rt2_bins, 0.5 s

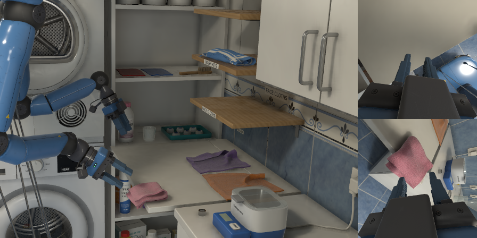R 379 -165 69, 81 -24 -54, 45 -33 83, 50. L 474 184 134, 43 -20 -88, -67 -72 -16, 29. Base. Camera -9 -1657 677, 35 90 -25, 94 -35 3

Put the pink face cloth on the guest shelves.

0 114 132 107 90 108 150 119 128 128 128 128 128 128 176 128 128 128
